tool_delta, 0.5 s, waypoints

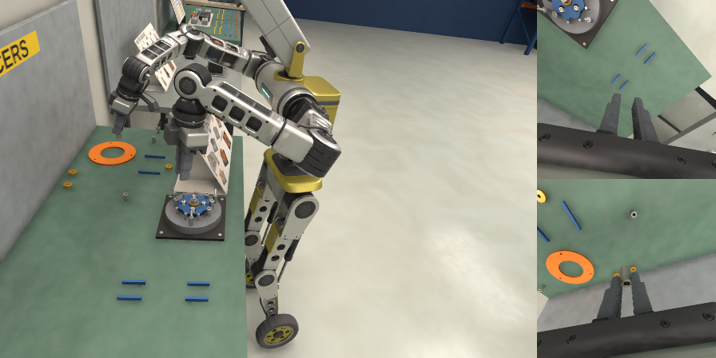R -403 572 1027, -34 94 1, -2 0 -100, 15. L -138 472 684, -10 99 -7, 53 0 -85, 18. Base. Camera 824, 7 56 82, 99 -12 0

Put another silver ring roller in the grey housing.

R596556464499500496485 L500500500 B500500500
